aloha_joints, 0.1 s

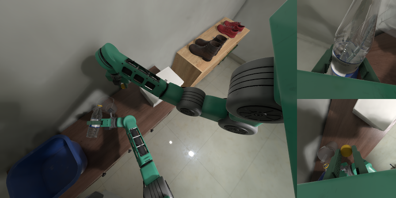R joints 6 -24 89 46 124 142 -162, 460 -281 282, 0 0 -100, -98 -19 0, 30. L joints -42 31 -23 66 63 74 5, 596 -16 176, 94 34 -2, 3 -16 -99, 60. Torso joints 480. Base. Camera 218 -53 827, 12 -34 -93, -95 -33 0
[-0.735, 0.546, -0.401, 1.155, 1.097, 1.286, 0.091, 0.57, 0.097, -0.425, 1.550, 0.799, 2.172, 2.481, -2.826, 0.29, 0.480, 0.000, 0.000, 0.000]

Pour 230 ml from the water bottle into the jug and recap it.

[-0.734, 0.541, -0.400, 1.164, 1.082, 1.291, 0.004, 0.54, 0.097, -0.424, 1.549, 0.798, 2.172, 2.481, -2.825, 0.21, 0.480, 0.000, 0.000, 0.000]
